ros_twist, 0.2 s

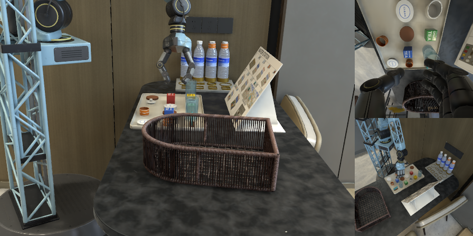R 428 -376 175, -15 -24 -96, 79 -61 2, 46, tips 0 -35 176, 30 34 178, 0 34 178, -30 33 178. Base. Camera -353 -1631 523, 50 80 -33, 85 -53 2

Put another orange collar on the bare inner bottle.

twist: {linear: {x: -0.166, y: -0.144, z: -0.125}, angular: {x: 0.00, y: 0.01, z: -1.26}}
gripper: {position: 0.046}
thumb: {thumb_x: 0.000, thumb_y: 0.000, thumb_z: 0.000}
index: {index_x: 0.000, index_y: 0.000, index_z: 0.000}
middle: {middle_x: 0.000, middle_y: 0.000, middle_z: 0.000}
ring: {ring_x: 0.000, ring_y: 0.000, ring_z: 0.000}
cmd_vel: {linear: {x: 0.000, y: 0.000}, angular: {z: 0.00}}
